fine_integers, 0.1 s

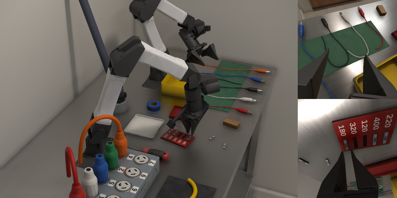R 352 -92 35, 5 24 -97, -98 19 -1, 16. L 291 350 113, 71 -39 -59, -53 -85 -8, 75. Camera 787 -1552 1111, -33 79 -52, 92 39 1
35213,-9179,3493,-18660,22705,2239,1619,29063,34989,11335,25374,-7831,13127,7500

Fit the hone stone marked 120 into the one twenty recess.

35585,-9305,3045,-18658,22703,2292,1599,29066,34992,11337,25374,-7831,13128,7500
